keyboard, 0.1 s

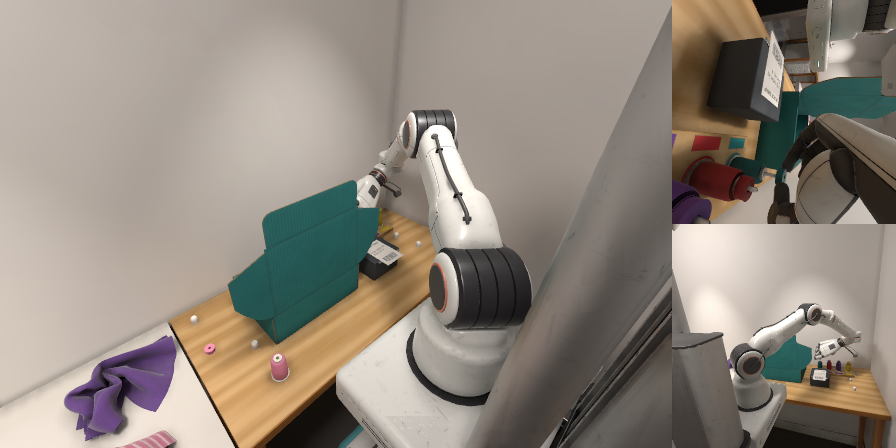R 4 567 902, -77 64 3, -5 -1 -100, 9, tips 24 44 154, 25 86 157, 9 62 94, -14 60 84, -31 58 75. Base. Camera 675, -1 53 85, 100 1 0

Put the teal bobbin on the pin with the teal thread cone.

> a1 f6 x9
